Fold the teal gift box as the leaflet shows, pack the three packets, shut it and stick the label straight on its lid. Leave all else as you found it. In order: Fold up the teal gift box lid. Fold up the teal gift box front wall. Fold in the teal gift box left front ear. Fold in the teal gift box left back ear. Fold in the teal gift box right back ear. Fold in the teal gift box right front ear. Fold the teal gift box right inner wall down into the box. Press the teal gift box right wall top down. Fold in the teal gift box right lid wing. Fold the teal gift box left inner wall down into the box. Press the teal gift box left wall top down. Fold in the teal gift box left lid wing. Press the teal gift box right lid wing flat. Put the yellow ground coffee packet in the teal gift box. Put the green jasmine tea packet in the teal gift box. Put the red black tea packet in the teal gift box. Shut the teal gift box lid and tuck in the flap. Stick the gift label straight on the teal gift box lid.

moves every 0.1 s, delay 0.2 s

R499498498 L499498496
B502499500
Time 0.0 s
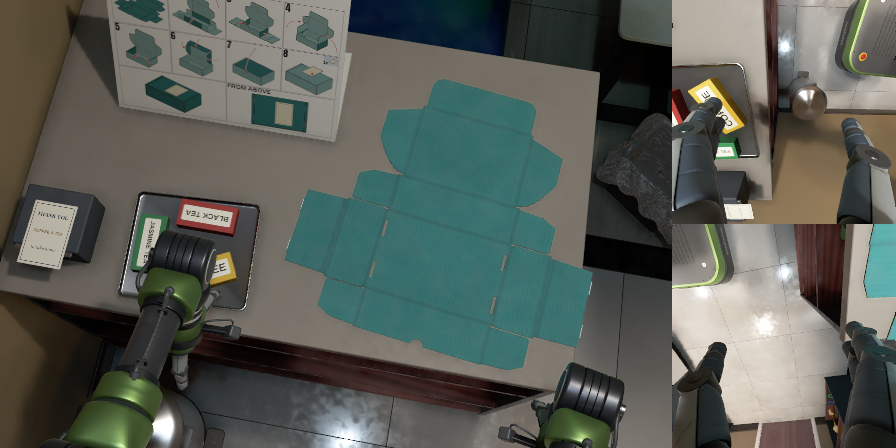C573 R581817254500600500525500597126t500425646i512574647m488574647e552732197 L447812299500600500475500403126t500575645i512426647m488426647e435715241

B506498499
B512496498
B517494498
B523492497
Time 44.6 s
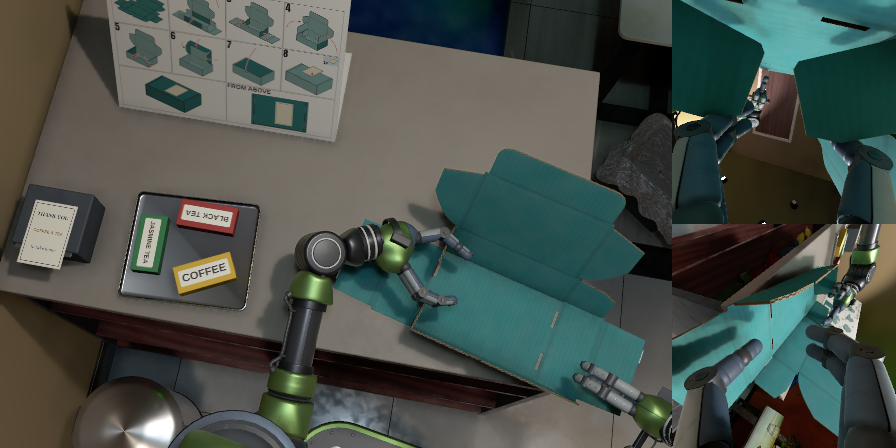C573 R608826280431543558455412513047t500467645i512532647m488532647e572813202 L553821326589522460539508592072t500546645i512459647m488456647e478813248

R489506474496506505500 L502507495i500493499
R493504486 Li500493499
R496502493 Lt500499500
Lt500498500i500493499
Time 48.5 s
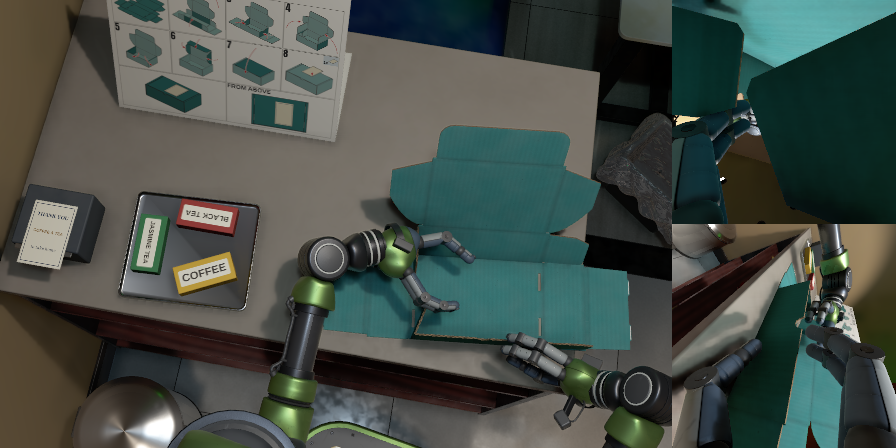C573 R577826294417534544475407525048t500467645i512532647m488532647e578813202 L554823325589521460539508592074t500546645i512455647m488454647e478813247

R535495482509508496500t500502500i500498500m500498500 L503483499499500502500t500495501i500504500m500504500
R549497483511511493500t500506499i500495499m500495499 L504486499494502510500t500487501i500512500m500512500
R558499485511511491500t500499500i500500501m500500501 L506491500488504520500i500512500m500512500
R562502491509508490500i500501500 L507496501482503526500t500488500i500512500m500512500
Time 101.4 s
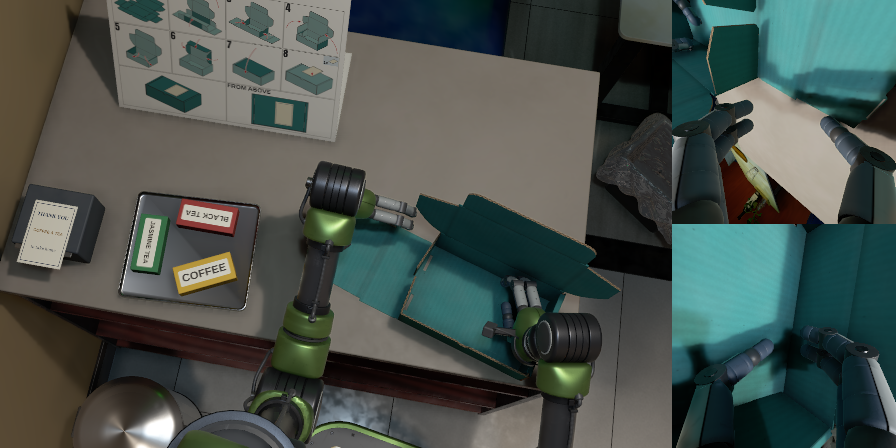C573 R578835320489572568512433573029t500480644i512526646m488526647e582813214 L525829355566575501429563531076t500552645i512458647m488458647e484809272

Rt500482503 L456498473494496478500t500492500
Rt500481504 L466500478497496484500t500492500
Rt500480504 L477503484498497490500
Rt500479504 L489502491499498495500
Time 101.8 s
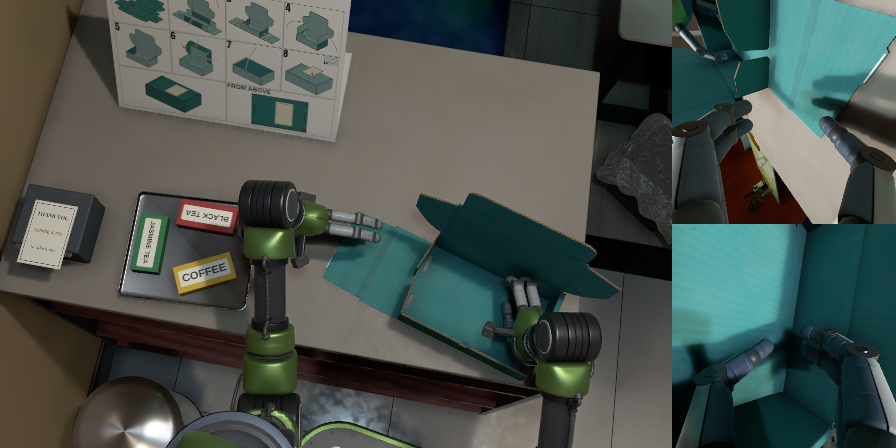C573 R578835320489572568512433573029t500479644i512526646m488526646e582813214 L510827346584554499448582523072t500546645i512457647m488457647e476812262

Rt500478504 L496502496
Rt500476503m500505501
Rt500475503 L500500500
Rt500474503
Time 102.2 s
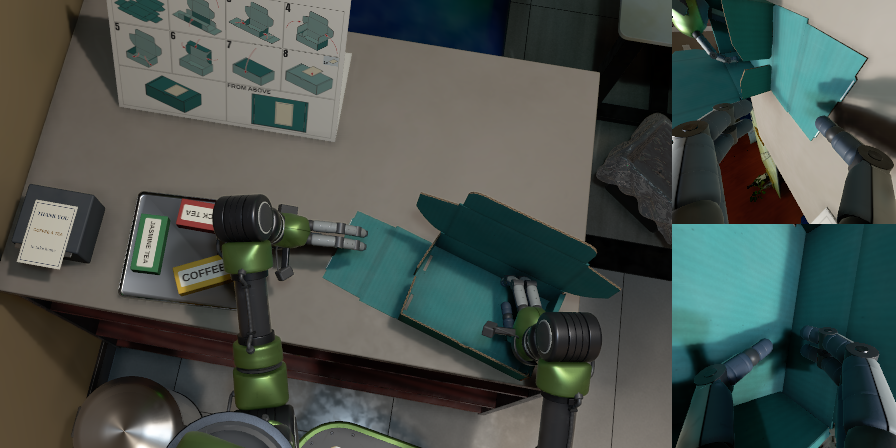C573 R578835320489572568512433573030t500478644i512526646m488526646e582813214 L507827344587550500451585521070t500544645i512457647m488457647e476812259

Rt500474503
Rt500473503
Rt500472503
Rt500471503 L501500500
Rt500470503 L501500501
Rt500470503
Rt500469502m500506501
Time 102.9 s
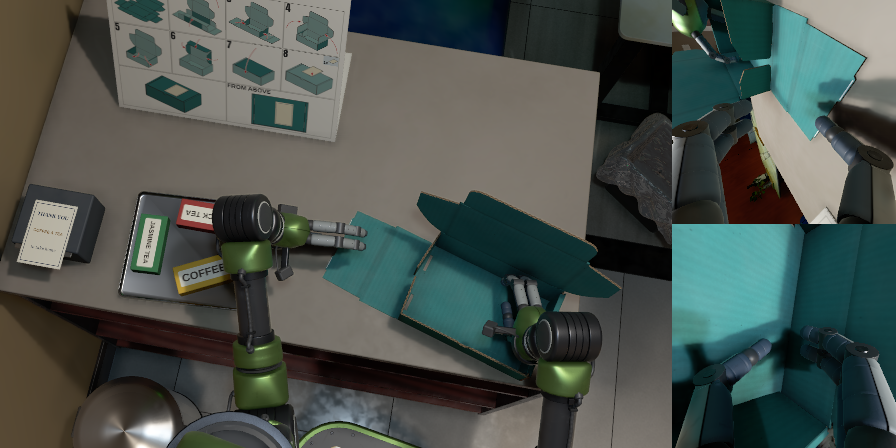C573 R579834320489572569512432573031t500477644i512526646m488525646e582813214 L507828344587550500451585521070t500544645i512457647m488457647e476812259

R500509498t500468502
Rt500468502m500507502
Rt500468502
Rt500467502 L499500501500501500500
L494502504500504500500
Rt500466501m500508501 L493503505500505500500
L495504503
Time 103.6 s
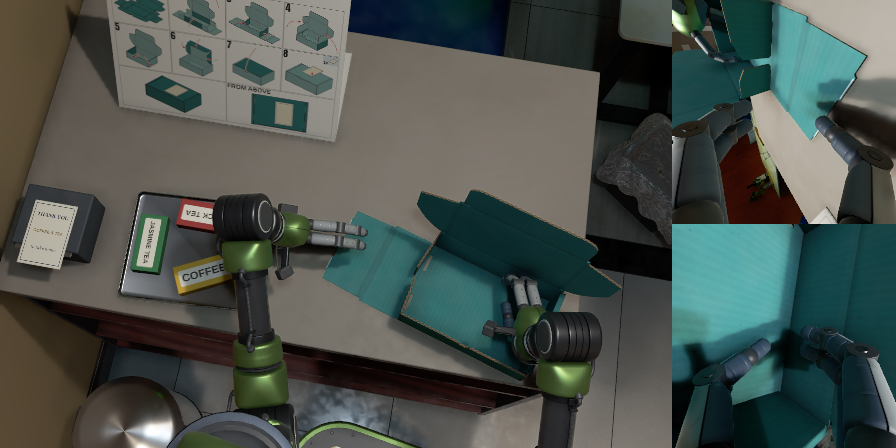C573 R579834320489572569512432573032t500476645i512526646m488525647e582813214 L507828344587550500451585521070t500544645i512457647m488457647e475812260

Rt500465501 L499504501
L501504499
Rt500465501m500509501 L503504498
L505504497
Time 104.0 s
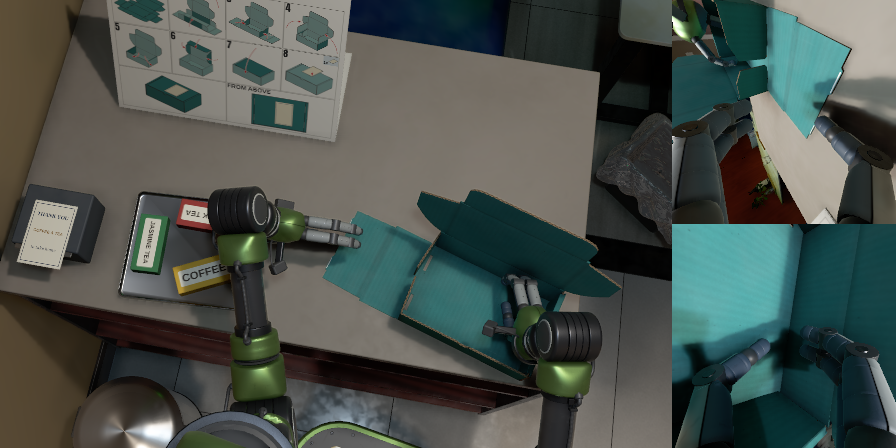C573 R579834320489572569512432573032t500476645i512526646m488524646e582813214 L505829345587550496452585523070t500544645i512457647m488457647e475812262

Rm500510502 L506503497
L507502496
L508501496
L509501495t500502500
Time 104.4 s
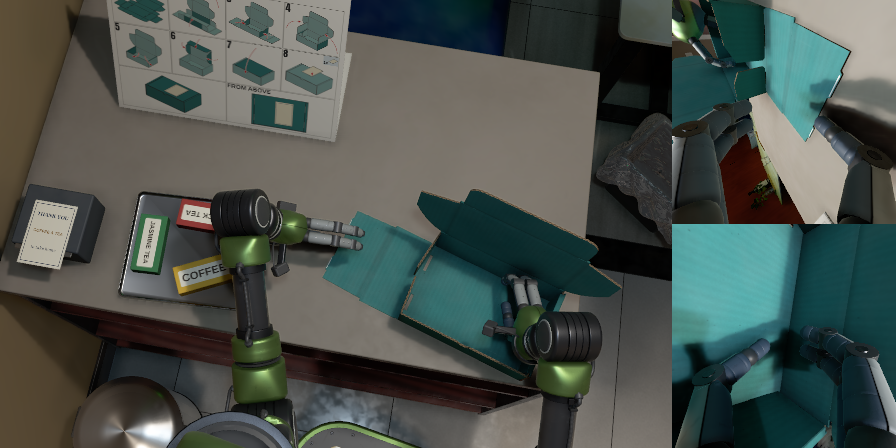C573 R579834320489572569512432573033t500476645i512526646m488525646e582813215 L506830345586550496452585523068t500543645i512457647m488457647e475812261

Rm500510501 L508500496
L507499496t500502501
Rm500511501 L506497497
L506494497
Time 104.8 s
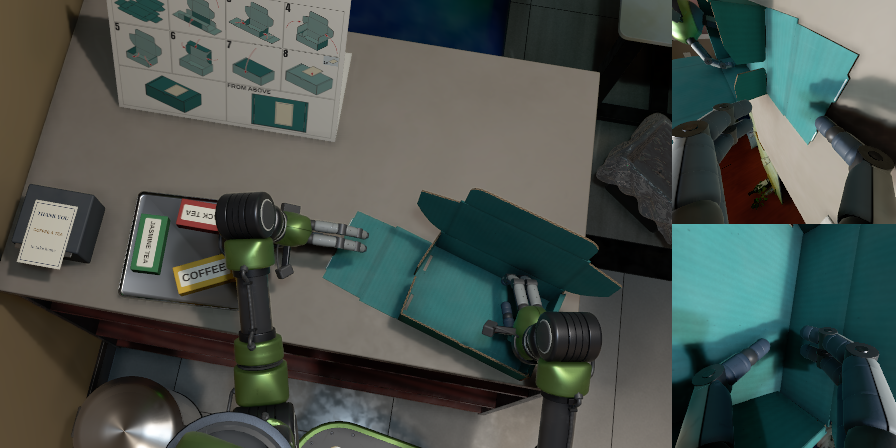C573 R579834320489572569512432572033t500476645i512526646m488525647e582813214 L507830344586551497451584524070t500544645i512457647m488457647e476812260

L505490497t500498501
L505485497498500497500
Rm500511502 L505480497498500496500t500496500i500502500m500502500
L506475497498500494500t500492500i500505500m500505500
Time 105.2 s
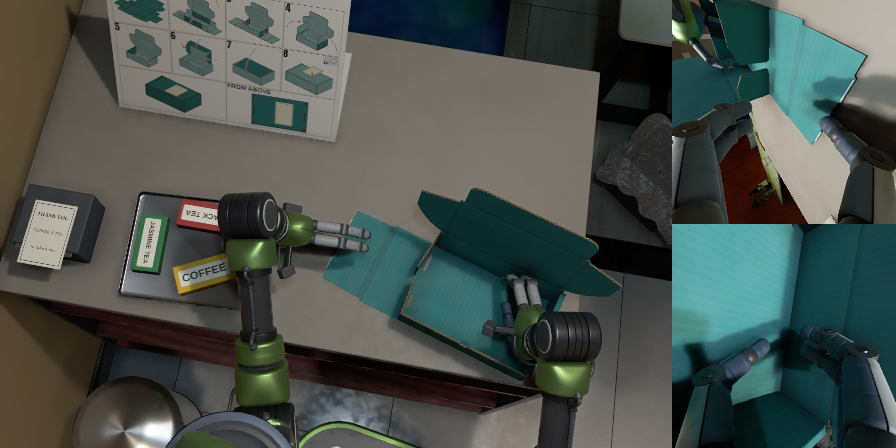C573 R579834320489572569511432573033t500476645i512526646m488526646e582813214 L508828344586551497451584524075t500550646i512457647m488457647e476812260

L509470495498499492500t500490500
L512466492500496490500t500489500i500505500m500505500
L515464490500495488500t500488500i500505500m500505500
L518465489500495486500t500488499i500507499m500507499
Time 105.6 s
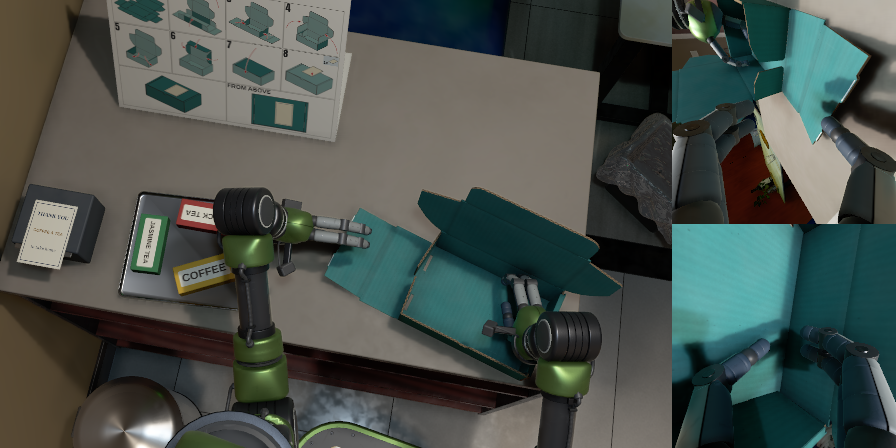C573 R579834320489572569511432573033t500476645i512526646m488526646e582813214 L509819343588547497455587522070t500548645i512461647m488461647e476812262

L520467488499496485500t500488499i500508499m500508499
L523470487497497486500i500507499m500507499
Rm500511502 L524474487495499486500t500499500i500501500m500501500
L525478487493501485500
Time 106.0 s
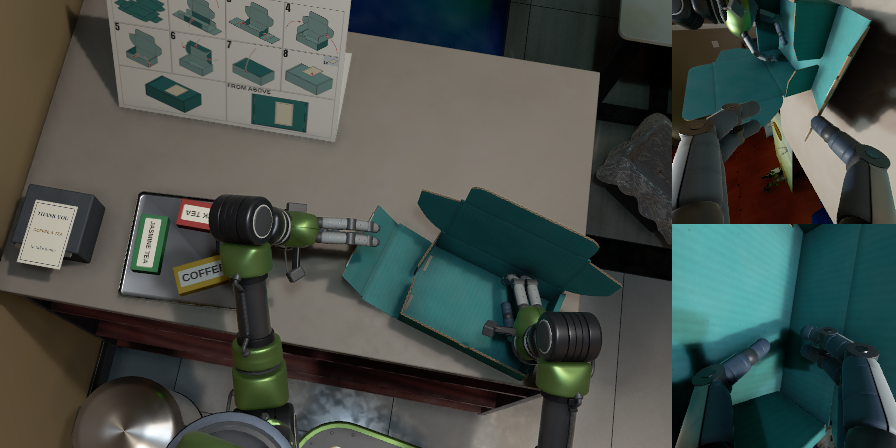C573 R579834320489572569512432572033t500476645i512526646m488526646e582813214 L515807340594533503467592520050t500536644i512468646m488469646e476812258

L525489488489505484500
L525504490485509482500
L524519491482510479500t500494500i500505500m500505500
L522529491483507475500i500506500m500506500
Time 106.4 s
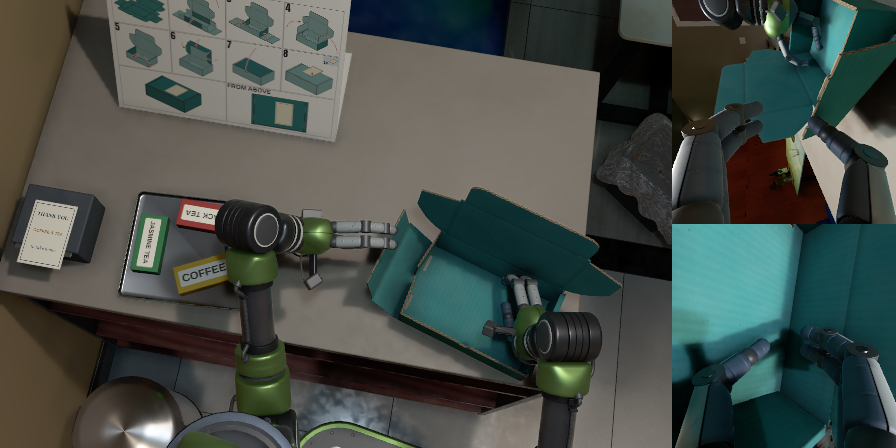C573 R579834320489572569512432572033t500476645i512526646m488526646e582813214 L524801335599517498484598511050t500536644i512469646m488469646e476813258

L519535491487504478500t500493499i500507499m500507499
L516539491492501486500t500493499i500507499m500507499
L512539492498500497500t500493499i500508499m500508499
L509538492503500507500t500494499i500507499m500507499
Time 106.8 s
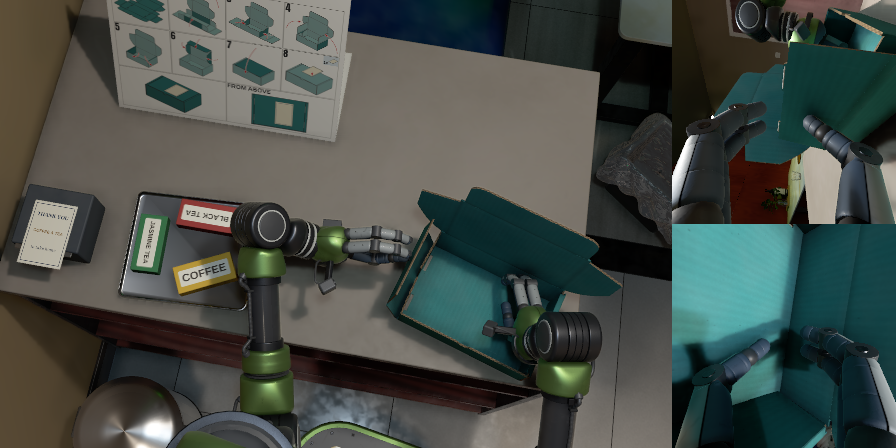C573 R579834320489572569512432572033t500476645i512526646m488526646e582813214 L531809332599489489510599494036t500528644i512475645m488475646e477813254

L508529493508500515500t500503503i500496502m500496502
L507516494510500520500t500507504
L507506495512499523500t500511504i500491502m500491502
L508501496513500525500t500510502m500495500
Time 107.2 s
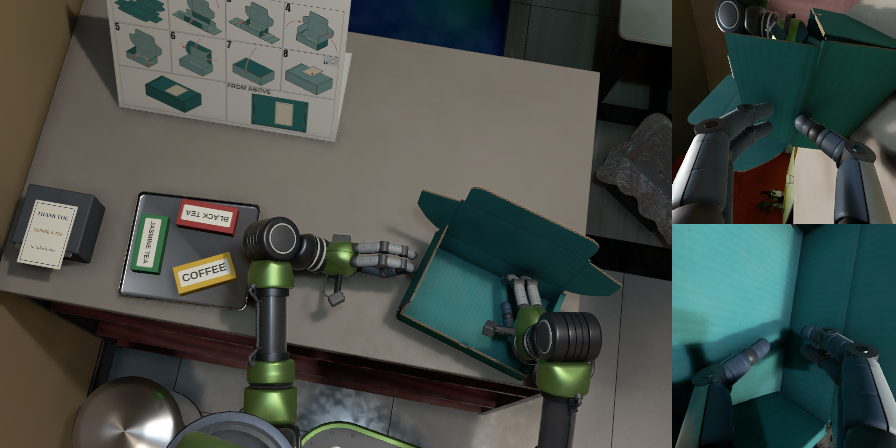C573 R579834320489572569512432572033t500476645i512526646m488526646e582813214 L533820330599494489505600496024t500521643i512480645m488480645e477813251

L510500495514500526500t500511501i500495500m500495500
L510501495514500527500i500496500
Rm500512502 L510503495513500525500t500501499m500498500
L509505496512500523500t500497499
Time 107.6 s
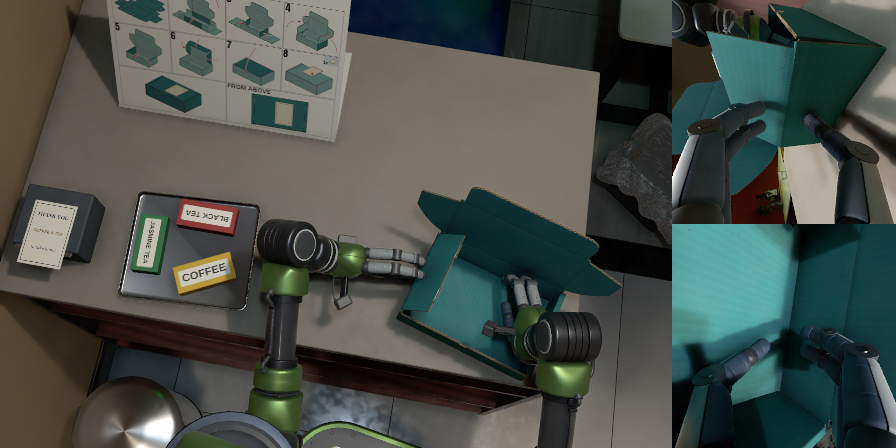C573 R579834320489572569512432572033t500476645i512526646m488526646e582813214 L536823329596527491474596512045t500534647i512472646m488471647e478813249

L508506496510500519500i500501500m500502500
L507506497509499516500t500494498i500506499m500505499
L507506496510499518500t500499500i500502500m500499500
L510506495514498525500
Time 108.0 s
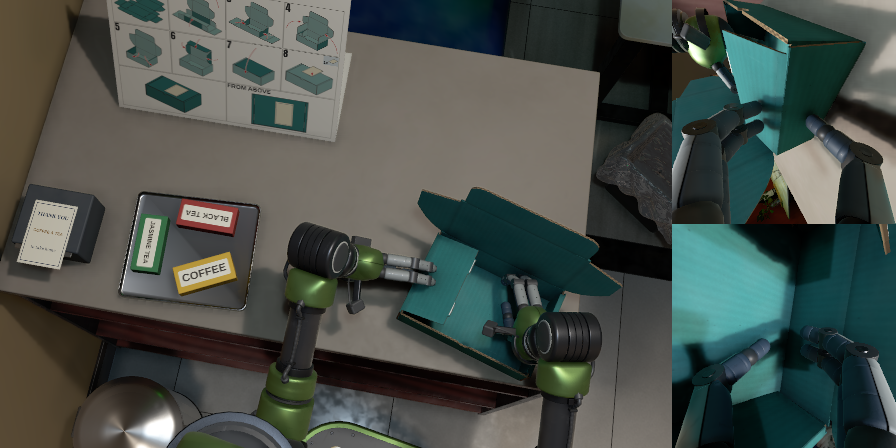C573 R579834320489572569512432572033t500476645i512526646m488526647e582813214 L538825328587549495453585523047t500533646i512468646m488470647e478813249

L512506493519497531500i500501501
L513507492524495534500
L512509492528495534500t500497500i500503500m500503500
L511511493531495533500t500493499i500505499m500505499
